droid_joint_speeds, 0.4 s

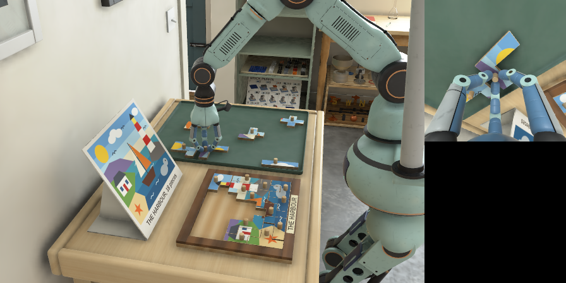R joints -15 39 95 -3 40 -100, 505 138 31, 0 0 -100, -45 89 0, 14, tips 0 -14 147, 13 8 146, -13 8 146. Torso joints 291. Base. Camera 8 1284 729, 33 -81 -48, -93 -38 -1

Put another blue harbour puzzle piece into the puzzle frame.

[0.00, 0.00, 0.00, 0.00, 0.00, 0.00, 1.00, 0.000, 0.019, -0.008, -0.023, -0.012, -0.009, 0.023, -0.012, -0.009, 0.000, 0.000, 0.000, 0.000]
